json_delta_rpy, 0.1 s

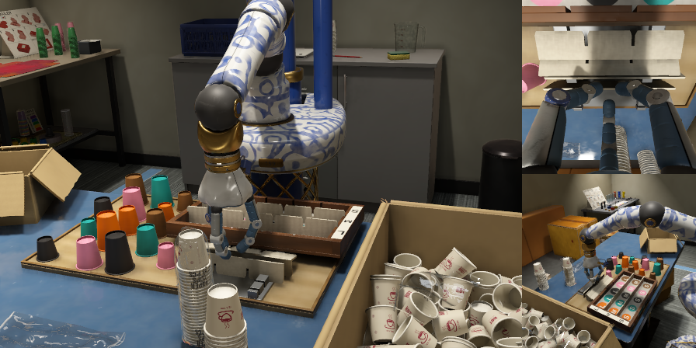R 656 20 71, -3 1 -100, 68 73 -1, 20, tips 0 -18 147, 16 9 146, -15 9 147. Base. Camera 1575 227 546, -93 -15 -34, -14 99 -4

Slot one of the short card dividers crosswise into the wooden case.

{"arm": {"position": {"x": 0.2, "y": 0.1, "z": -1.8}}}
